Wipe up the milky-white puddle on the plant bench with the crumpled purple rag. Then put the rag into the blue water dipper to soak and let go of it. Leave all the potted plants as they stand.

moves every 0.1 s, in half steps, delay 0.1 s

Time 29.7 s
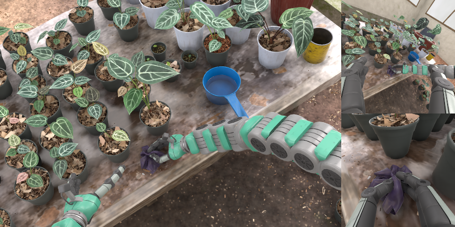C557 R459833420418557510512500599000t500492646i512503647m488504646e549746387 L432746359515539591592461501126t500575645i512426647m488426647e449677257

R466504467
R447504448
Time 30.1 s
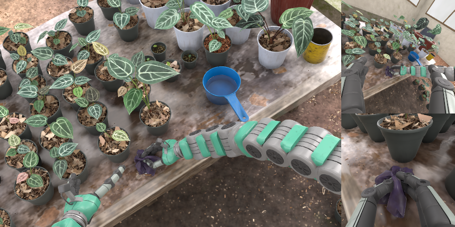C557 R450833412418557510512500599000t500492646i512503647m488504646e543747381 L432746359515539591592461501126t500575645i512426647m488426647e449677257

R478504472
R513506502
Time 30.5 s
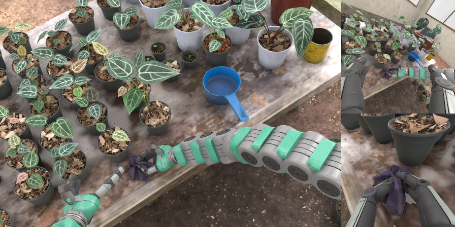C557 R449833410418557510512500599000t500492646i512503647m488504646e541747379 L432746359515539591592461501126t500575645i512426647m488426647e449677257

R568506547
R560506541
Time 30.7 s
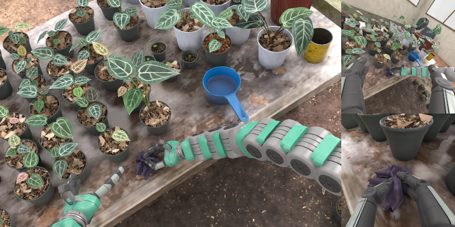C557 R458833415418557510512500599000t500492646i512503647m488504646e547744384 L432746359515539591592461501126t500575645i512426647m488426647e449677257

R536506520
R499506485
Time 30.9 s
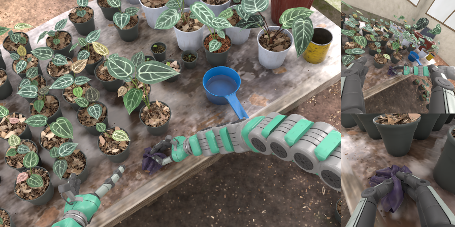C557 R462833418418556510513500599000t500492646i512503647m488504646e549744386 L432746359515539591592461501126t500575645i512426647m488426647e449677257

R467506458
R451508440
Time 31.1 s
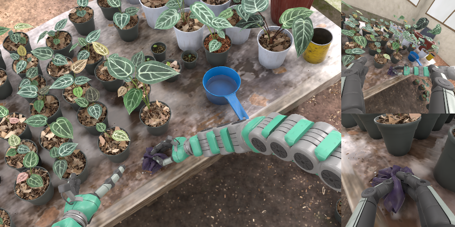C557 R460833416418557510513500599000t500492646i512503647m488504646e549743386 L432746359515539591592461501126t500575645i512426647m488426647e449677257

R448506437
R454506444
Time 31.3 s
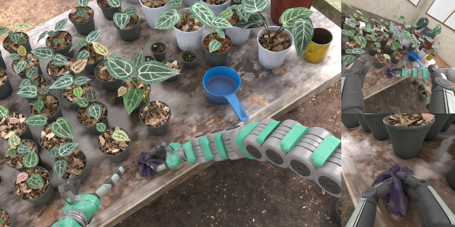C557 R453833408418557510512500599000t500492646i512503647m488504646e543744379 L432746359515539591592461501126t500575645i512426647m488426647e449677257

R479508467
R515508499
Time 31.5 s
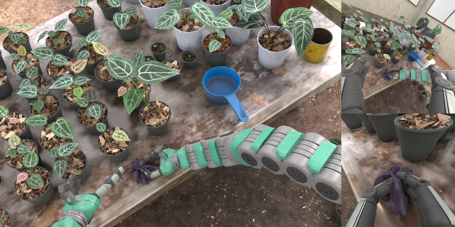C557 R450833404418557510512500599000t500492646i512503647m488504646e541744376 L432746359515539591592461501126t500575645i512426647m488426647e449677257

R544508525
R565508544
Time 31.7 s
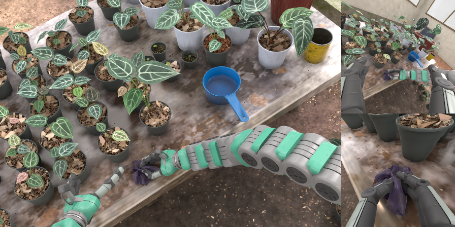C557 R453833405418557510512500599000t500492646i512503647m488504646e541743376 L432746359515539591592461501126t500575645i512426647m488426647e449677257

R567508543
R559508537 L500502500
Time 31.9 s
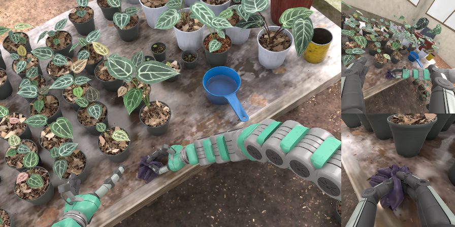C557 R460833410418556510512500599000t500492646i512503647m488504646e545742380 L432746359515539591592461501126t500575645i512426647m488426647e449677257

R536508520
R501508489
